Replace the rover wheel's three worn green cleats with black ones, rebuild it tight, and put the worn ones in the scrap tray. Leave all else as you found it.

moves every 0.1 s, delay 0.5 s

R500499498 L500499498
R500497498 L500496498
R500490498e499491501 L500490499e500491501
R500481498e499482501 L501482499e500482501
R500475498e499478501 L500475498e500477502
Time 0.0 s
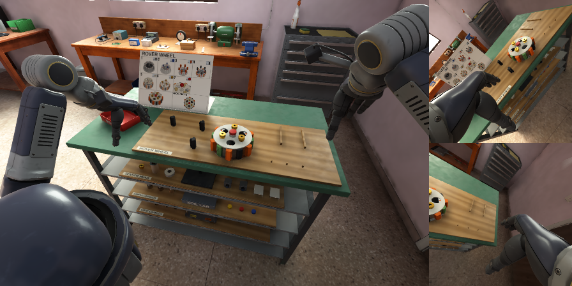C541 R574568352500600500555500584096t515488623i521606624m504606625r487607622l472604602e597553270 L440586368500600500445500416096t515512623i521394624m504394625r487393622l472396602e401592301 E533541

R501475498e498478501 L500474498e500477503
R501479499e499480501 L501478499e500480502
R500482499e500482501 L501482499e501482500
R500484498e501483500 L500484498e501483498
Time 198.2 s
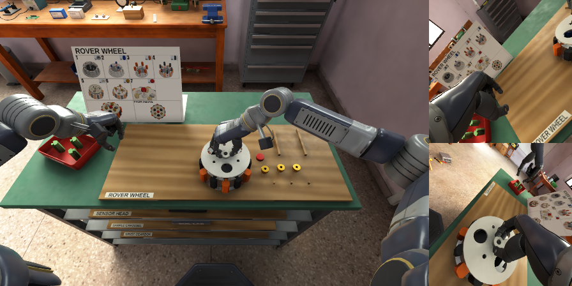C552 R509629343500600500400500508021t514528624i524563626m506564626r490543556l478542551e599578300 L426615344500600500473500404016t515475624i515431626m506457574r490460566l479461559e373567255 E500552

R500503499
R500504499
R501504499
R501504499
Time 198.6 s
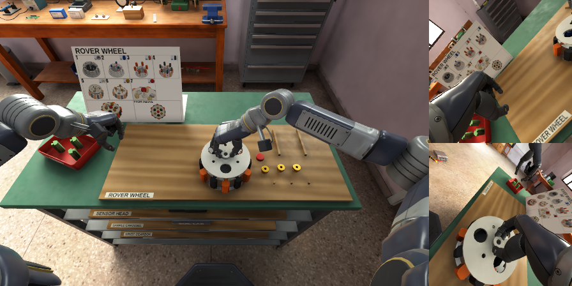C552 R509629343499600501401499512021t516528624i524563626m506564626r490543556l478542551e600578299 L426615344500600500473500404016t515475624i515431626m506457574r490460566l479461559e373567255 E500552

R501504498
R500503498
R500503499
R500504499
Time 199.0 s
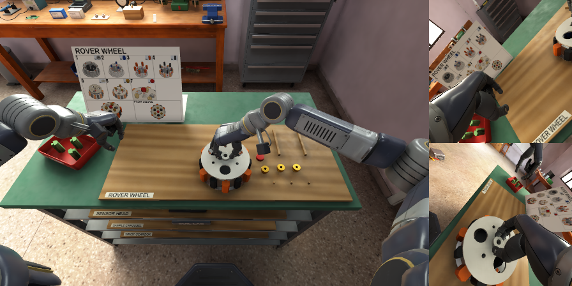C552 R509631343499600501401499513021t516528624i524563626m506564626r490543556l478542551e600580299 L426615344500600500473500404016t515475624i515431626m506457574r490460566l479461559e373567255 E500552

R501504499
R501503499
R501502499
hold
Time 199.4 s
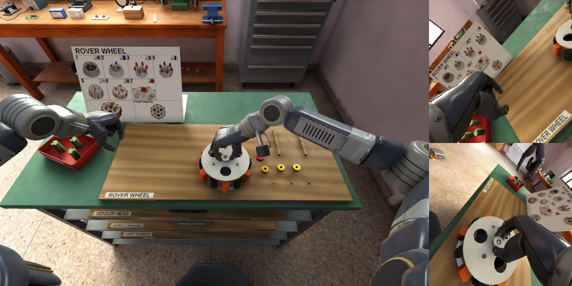C552 R509634343499600501401499513020t515528624i524563626m506564626r490543556l478542551e600581298 L426615344500600500473500404016t515475624i515431626m506457574r490460566l479461559e373567255 E500552

hold
Rt501512497i499494498m500494497
R500499499t500499500i500499500m500499500
Rt500498500i500502500m500501500
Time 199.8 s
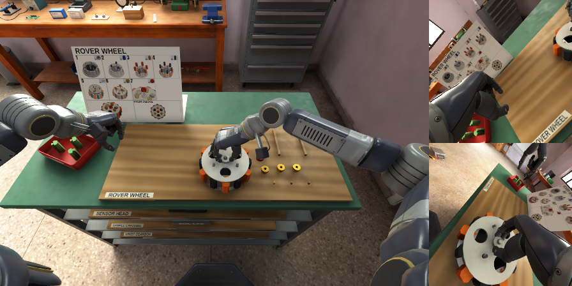C552 R509635343499600501401499513020t515528624i524563626m506564626r490543556l478542551e599582298 L426614344500600500473500404016t515475624i515431626m506457574r490460566l479461559e373567255 E500552

Rt500498500i500503500m500503500
R501499499t500497500i500504500m500504500
Rt500494500i500508500m500507500r500499502l500499501
Rt500496500r500500504l501498505
Rt500498500r500499504l501499504
R501499499t500501500r501497504l501498504
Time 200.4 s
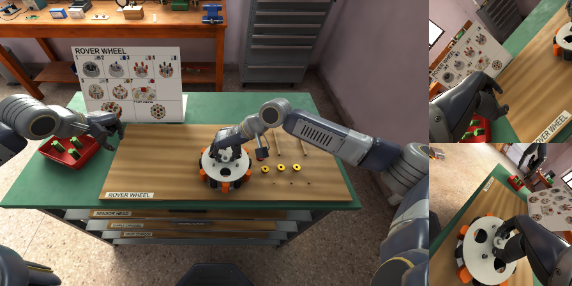C552 R509635343499600501401499513025t515525625i524564626m506565626r490543556l478542551e599582298 L426615344500600500473500404016t515475624i515431626m506457574r490460566l479461559e373567255 E500552

R501494499r500497504l501499504e501494502
R501488499r500499504
R507483499500501500500r500501503l500501503
R516480498500503500500r500500502l500500502
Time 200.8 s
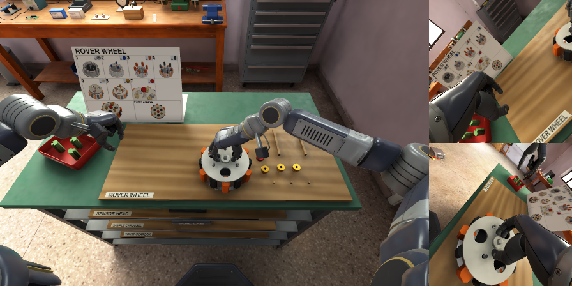C552 R509635343499600501401499513036t515520625i524572626m506572626r490543559l478540553e599582298 L426615344500600500473500404016t515475624i515431626m506457574r490460566l479461559e373567255 E500552

R532486499499505500500r500500502
R548495499499506500500e526496473
R556500499499507500500
R557503499500508499500
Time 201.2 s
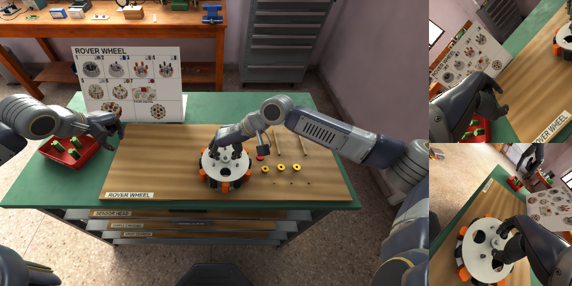C552 R509632343499600501401499513036t515521625i524572626m506572626r490540564l479539558e600580299 L426614344500600500473500404016t515475624i515431626m506457574r490460566l479461559e373567255 E500552

R555509499500507499500e519505466
R553515499499507500500e515506468
R552518499499507500500e511509469
R552520500500507499500e508510471
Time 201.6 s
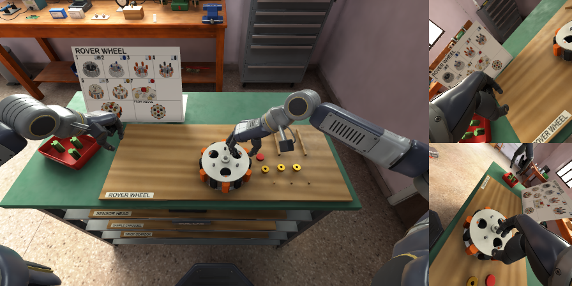C552 R526627343499600500402499521036t515521625i524572626m506572626r490540566l478539560e608578291 L426615344500600500473500404016t515475624i515431626m506457574r490460566l479461559e373567255 E500552

R548519500500507499500e505509476
R542517499500506500500e503507481
R530512499500504500500
R518507499500502499500
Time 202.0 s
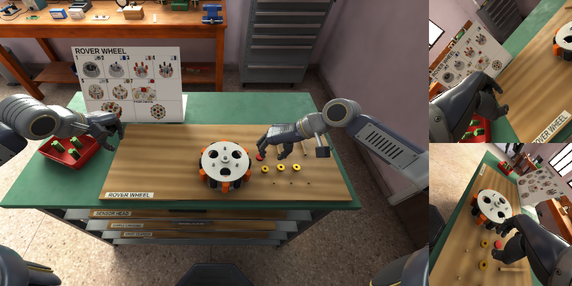C552 R550632343499600500405499532036t515521625i524572626m506572626r490540566l478539560e617580275 L426615344500600500473500404016t515475624i515431626m506457574r490460566l479461559e373567255 E500552

R509503499500501499500
hold
R501500499
hold
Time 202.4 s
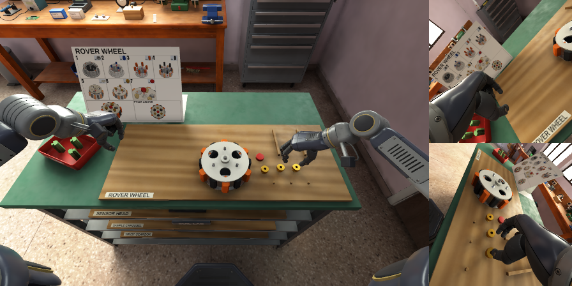C552 R570641343499600500409499541036t515521625i524572626m506572626r490540566l478539560e620584263 L426615344500600500473500404016t515475624i515431626m506457574r490460566l479461559e373567255 E500552

hold
hold
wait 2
R499499500
hold
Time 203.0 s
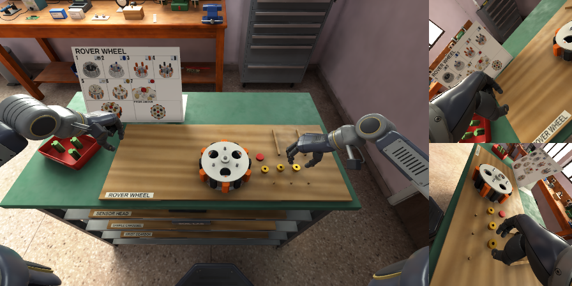C552 R573642343500600500410500543036t515521625i524572626m506572626r490540566l478539560e620585261 L426615344500600500473500404016t515475624i515431626m506457574r490460566l479461559e373567255 E500552

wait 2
R499504499t500501500i500498500m500498500
R499509498
R499512498
R500513499t500501500
R500512499
R500509499t500505500i500495500m500495500
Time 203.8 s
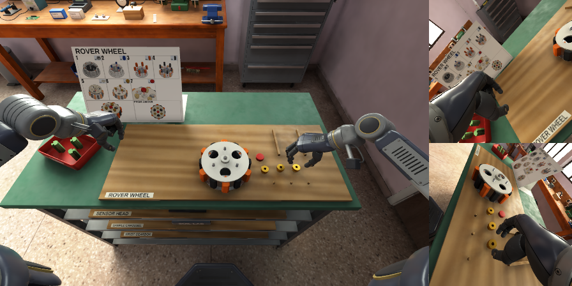C552 R573642343500600500410500543036t515521625i524572626m506572626r490540566l478539560e620585262 L426615344500600500473500404016t515475624i515431626m506457574r490460566l479461559e373567255 E500552

R500505499t500506500i500494500m500494500
Rt500506500i500494500m500494500
R500500499t500506500i500494500m500494500
Rt500501500i500498500m500498500
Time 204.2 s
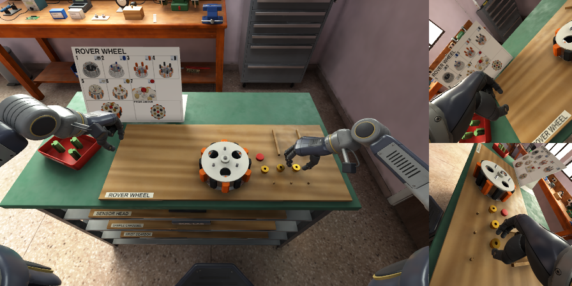C552 R573647343500600500410500543033t515522625i524571626m506571626r490540566l478539560e619588261 L426615344500600500473500404016t515475624i515431626m506457574r490460566l479461559e373567255 E500552

Rt501507498i499496499m500497498r500500499l500501499
Rt501515495i499493497m500494496r500500497l501501498
Rt502520494i498491497m500492496l501501497
Rt502518494r500500497
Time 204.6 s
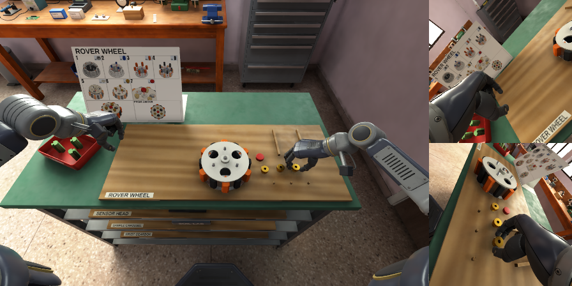C552 R573650343500600500410500543023t515527625i524565626m506565626r490540566l478539560e618590261 L426615344500600500473500404016t515475624i515431626m506457574r490460566l479461559e373567255 E500552

Rt502518494i498490497m500491497r500500497l501500498
Rr500500497l500500498
R500498499i499489497r500500497l500500498
R500491499e503493502
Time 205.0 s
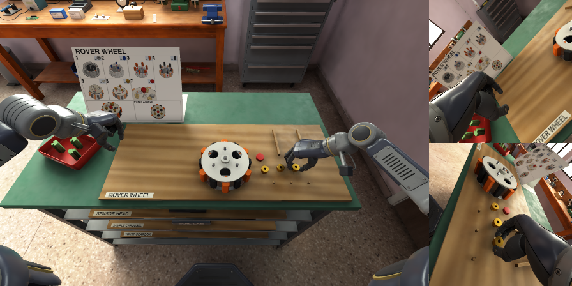C552 R573650343500600500410500543019t515529624i524564625m506563625r490540564l479539558e618590261 L426615344500600500473500404016t515475624i515431626m506457574r490460566l479461559e373567255 E500552

R500482499r500501497l500501498e505489502
R500468499e507483502
R498457500500499500500
R490457501500493500500r500501498l500501498
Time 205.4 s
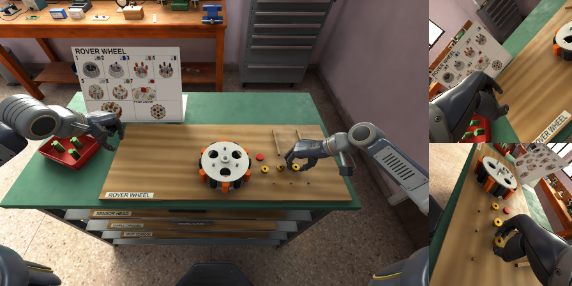C552 R573650343500600500410500543018t515530624i524564626m506563625r490540561l479540555e618590261 L426615344500600500473500404016t515475624i515431626m506457574r490460566l479461559e373567255 E500552

R479465503500484500500
R463479506500471500500e488488544
R449492509500460500500r499501499e475491561
R441498510499454500500e462493569
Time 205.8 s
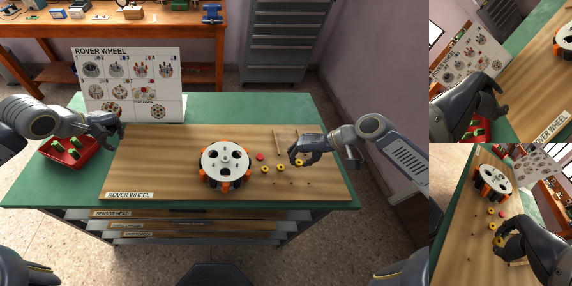C552 R573639343500600500409500543018t515530624i524563626m506563625r490541558l478541553e620585261 L426614344500600500473500404016t515475624i515431626m506457574r490460566l479461559e373567255 E500552

R439499511500453500500e450491570
R439499510500453500500e439491564
R440499509500453500500e427490558
R440499509500453500500e416487549
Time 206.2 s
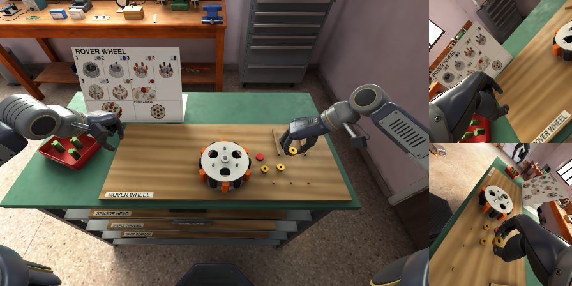C552 R560627346500600500401500510018t515530624i524563626m506563625r490542556l478542551e619578273 L426614345500600500473500404016t515475624i515431626m506457574r490460566l479461559e373567255 E500552

R442499509501455500500e409484538
R454501506501464500500
R468503504500475500500
R484506502500486500500
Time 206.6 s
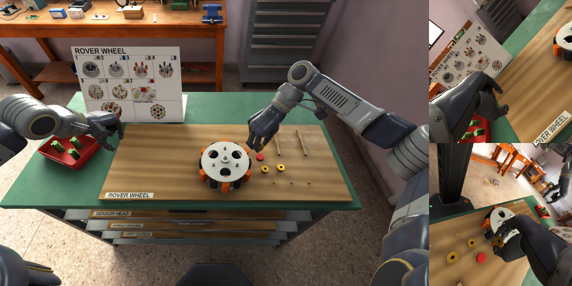C552 R534627350500600499419500442018t515530624i524563626m506563625r490543556l478542551e598574302 L426614344500600500473500404016t515475624i515431626m506457574r490460566l479461559e373567255 E500552

R496507500
R502506499
R501503498501500500500
R500501498
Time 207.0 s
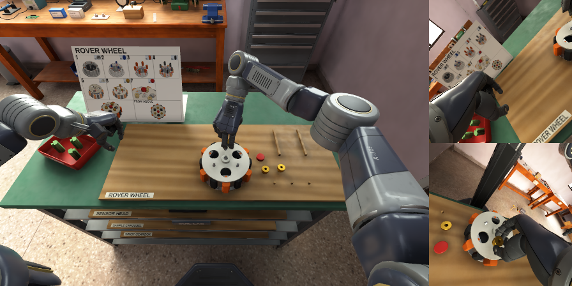C552 R512627354501600499466499406018t515530624i524563626m506563625r490543556l478542551e563568318 L426615344500600500473500404016t515475624i515431626m506457574r490460566l479461559e374567254 E500552

hold
hold
hold
hold
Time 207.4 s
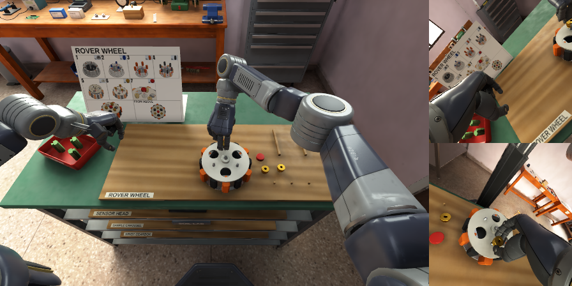C552 R509630355501600499474499403018t515530624i524563626m506563625r490543556l478542551e552569319 L426614344500600500473500404016t515475624i515431626m506457574r490460566l479461559e373567255 E500552

hold
R502499498
R503499498
hold
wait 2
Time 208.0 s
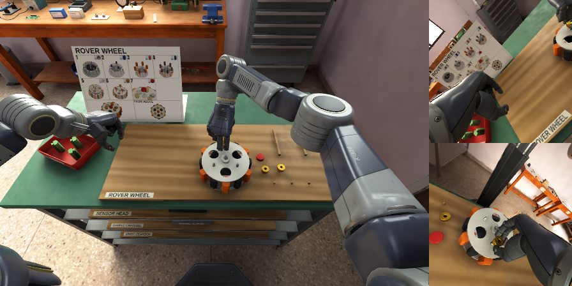C552 R509630355501600500474500403018t515530624i524563626m506563625r490543556l478542551e552569319 L426614344500600500473500404016t515475624i515431626m506457574r490460566l479461559e373567255 E500552

R501500498
R502502498
R502503498
R502503499
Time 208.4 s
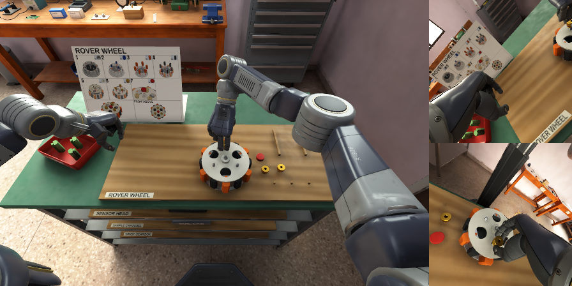C552 R509630355501600500474500403018t515530624i524563626m506563625r490543556l478542551e553569319 L426614344500600500473500404016t515475624i515431626m506457574r490460566l479461559e373567255 E500552

R501503499
R501503498
R502503498
R502503498
R502502498t503518495i498489496m499492497
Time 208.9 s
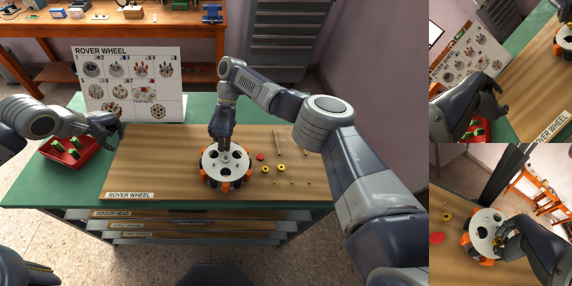C552 R510631355501600500474500403018t515530624i524563626m506563625r490543556l478542551e553570319 L426614344500600500473500404016t515475624i515431626m506457574r490460566l479461559e373567255 E500552

R502501498
hold
hold
R502502499500525500500t504522493
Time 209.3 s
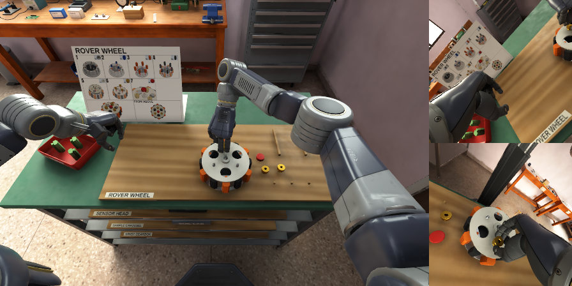C552 R510633355500600500474500403018t514529624i524563626m506563625r490543556l478542551e553570319 L426614344500600500473500404016t515475624i515431626m506457574r490460566l479461559e374567255 E500552

R502502499500549500500t505523492i498489496m500492497e559512491
R503502498500558501500
R503502498500559501500i498488496e566515477
R502501498500558500500
R502501498500555500500m500491496e548506474
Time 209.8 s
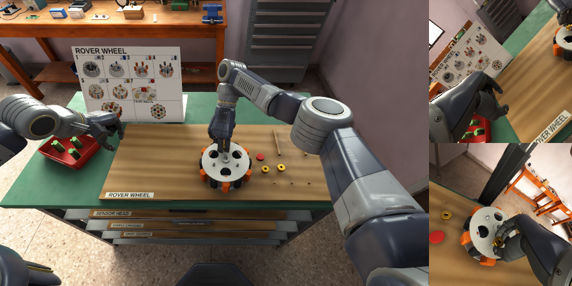C552 R510633355501600500474500403018t514529624i524562625m505562625r490543556l478542551e552571319 L426614344500600500473500404016t515475624i515431626m506457574r490460566l479461559e374567255 E500552

R502501498500549501500
R502501498500542501500
R501501498500538501500e518486491
R501501498500536500500
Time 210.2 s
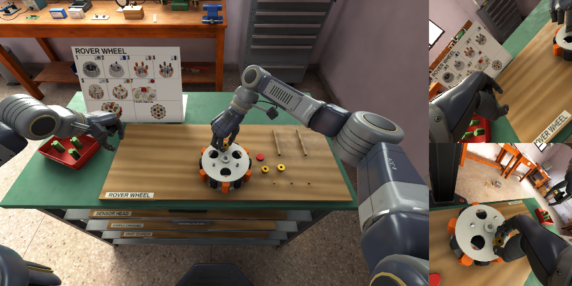C552 R509633355500600500412500452017t515530624i524563625m506562625r490543556l478542551e579576313 L426615344500600500473500404016t515475624i515431626m506457574r490460566l479461559e373567255 E500552

R502501498500534500500e505492498
R501502498500534500500
R501502497500535500500
R501501498500538499500
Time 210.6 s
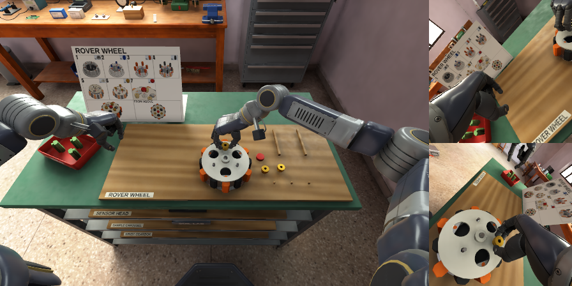C552 R510633355500600500403500523017t515530624i525563625m506563625r490543556l478542551e596577303 L426614344500600500473500404016t515475624i515431626m506457574r490460566l479461559e373567255 E500552

R501501498500541500500
R501501498500545500500t503521493i497486495e473516513
R501501499500552499500
R501501499500557499500e449514521
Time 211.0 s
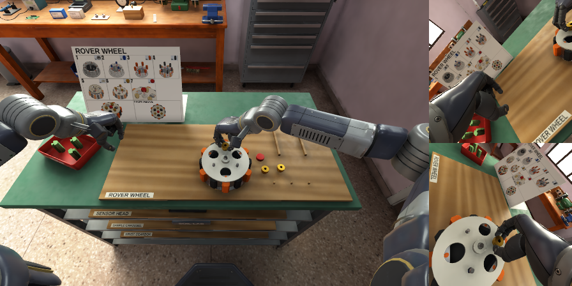C552 R510634355500600499428500569017t516530624i525563625m506562625r490543556l478542551e599572302 L426615344500600500473500404016t515475624i515431626m506457574r490460566l479461559e373567255 E500552

R501501499500559499500
R501501499500550499500t501513496i498492497m500495498e451510513
R502500498501525499500t500503500i500499500m500499500
R502499499500496499500t500499500i500502500m500502500
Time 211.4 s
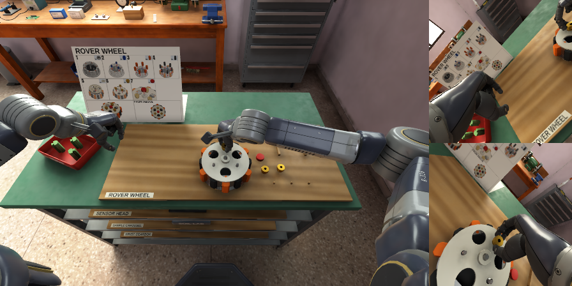C552 R510634355499600499481500598017t516531624i525564625m506562625r490543556l478542551e591578306 L426615344500600500473500404016t515475624i515431626m506457574r490460566l479461559e373567255 E500552

R502499499500468500500t501498500i500503500m500503500e529493494
R502500499500450500500t500497499i500504500m500504500
R502500498500443500500m500504500e552486482
R501499498500444500500t500498500
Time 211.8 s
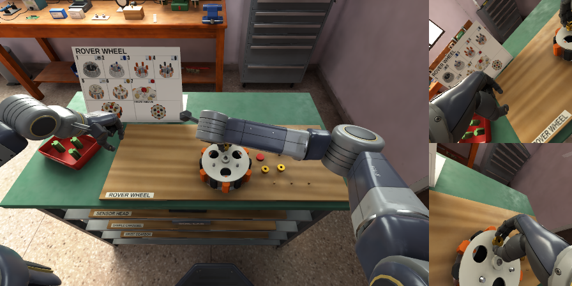C552 R510634355499600500558501581018t516530624i524563625m506562625r490543556l478542551e571584313 L426615344500600500473500404016t515475624i515431626m506457574r490460566l479461559e374567255 E500552

R500499499500450501500t500499500i500501500m500502500r500498502l500499502e536483483
R500499499500455501500t499499500r500498506l500499503e526475489
R501499499500460501500
R501498500500464501500r500500504l501498503
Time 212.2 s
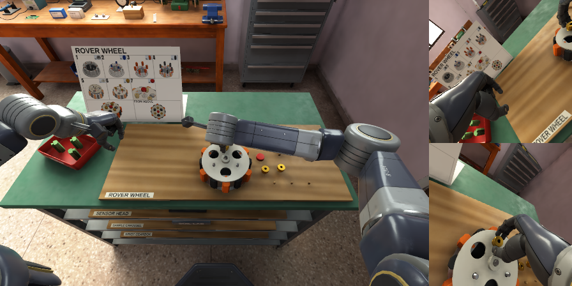C552 R510633355500600500524500597024t516527624i524566625m506565625r490543556l478542551e580581310 L426614344500600500473500404016t515475624i515431626m506457574r490460566l479461559e373567255 E500552

R501498500500466502500r500499503l501498503
R500498500500467502500m501501500r500499503l501499503
R500499500501467501500r500500502
R500499499501465500500r500500502l501500502
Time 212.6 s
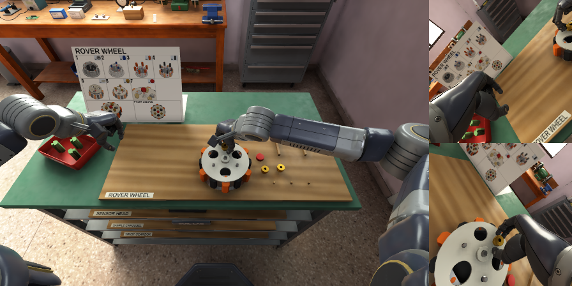C552 R510634354501600499449501586028t516525624i524568625m506568625r490541558l478541553e596573304 L426615344500600500473500404016t515475624i515431626m506457574r490460566l479461559e373567255 E500552

R500499499500464500500l500500502e480526507
R500500499500458500500
R501501499500450500500r500501501
R500499499500445500500
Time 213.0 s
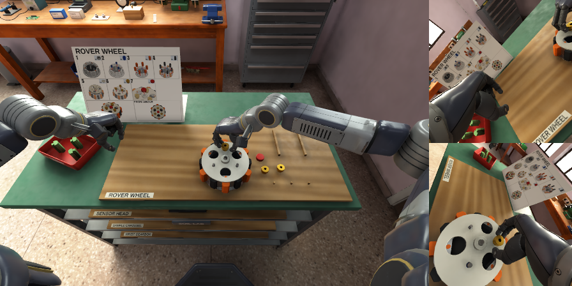C552 R510634355500600499413500549029t515525624i524569625m506569625r490540563l479539557e599571303 L426615344500600500473500404016t515475624i515431626m506457574r490460566l479461559e373567255 E500552

R500499499500443500500i500499500m500499500e440485528
R500499499500443500500t500503500i500495500m500496500
R500499500501443499500
R501498499501458499500i500495500m500496500
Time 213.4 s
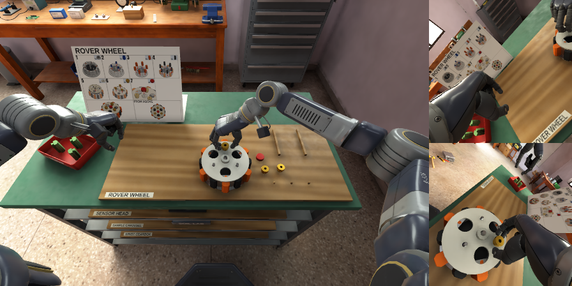C552 R510633355500600500400500494029t515524624i524569625m507569625r490540565l479539559e590579306 L426614344500600500473500404016t515475624i515431626m506457574r490460566l479461559e373567255 E500552

R501498499501481499500t500503500i500496500m500496500
R503499499501511499500t500498500m500496500e511499500
R503500499501540499500t500504499i499498499m499499499r500500499
R503501499500555499500t501511497i499495498m499497498r500500497l501501498e562516486
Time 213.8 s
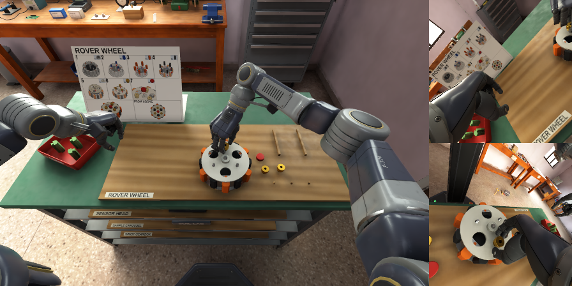C552 R510633354499600499438499421028t515525624i524567625m507568625r490540566l478539559e567575316 L426614344500600500473500404016t515475624i515431626m506457574r490460566l479461559e373567255 E500552

R502500500500559500500t501518495i498493497m499493496
R501499500500558500500t502519494i498490497m500490496r500500497l501501497e558514474
R501499500501556500500m500489496r500500497
R501499500501552501500l500500498e540501477
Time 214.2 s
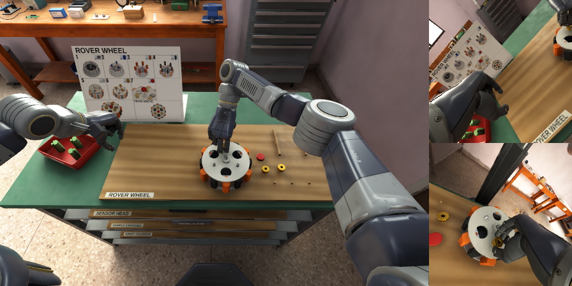C552 R510633354500600500456500410022t515526624i524562626m507564625r490541566l478539559e564574317 L426614344500600500473500404016t515475624i515431626m506457574r490460566l479461559e374567255 E500552

R501499500501545501500r500500497l500500498
R502499500501540501500l500500498
R502499500501538500500i498490496r500501497l500501498e514495491
R502499500500537500500
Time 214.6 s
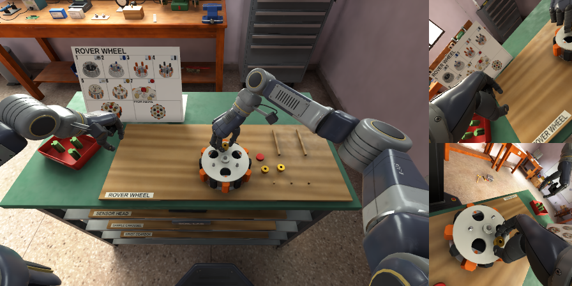C552 R509634354501600499406501465018t515530623i524562625m506565625r490541563l479540557e583579310 L426614344500600500473500404016t515475624i515431626m506457574r490460566l479461559e373567255 E500552

R502499500500536500500r500501497l500501498
R503499500501537500500
R503499500501540499500
R503499500501543499500t502516495r500501499l500501499
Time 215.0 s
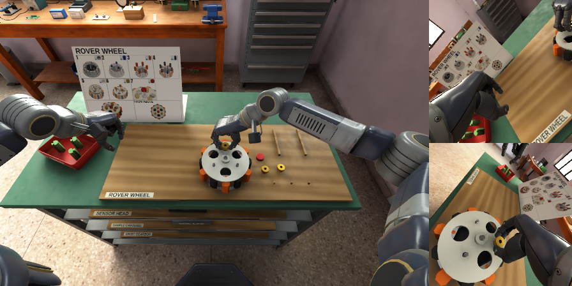C552 R509634354500600499406500533018t515530623i524562625m506564625r490540560l479540554e597578302 L426615344500600500473500404016t515475624i515431626m506457574r490460566l479461559e373567255 E500552

R503499500501547499500e471515514
R503499500501553500500
R503499499501558500500e448511521
R503499499500559499500
